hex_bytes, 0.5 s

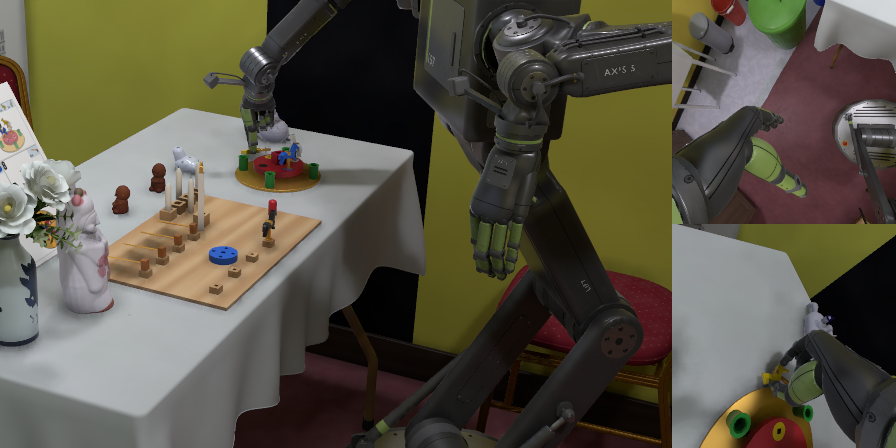R -138 863 2341, 9 99 -9, -17 10 98, 15, tips 16 25 124, 16 67 125, 6 43 65, -9 41 58, -21 41 52. L 263 606 1358, 38 83 42, 54 -56 62, 96, tips 15 12 123, 21 -106 124, 4 -106 125, -13 -107 122, -28 -104 102. Base. Camera 1635, 2 41 91, 100 -6 0

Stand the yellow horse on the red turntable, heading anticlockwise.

8037EC7B3800800800FDE80080080080080080080080D7ED7F480A7FB8008008007FB802802800800800000800800800800800800800800800800800800800800800800800800
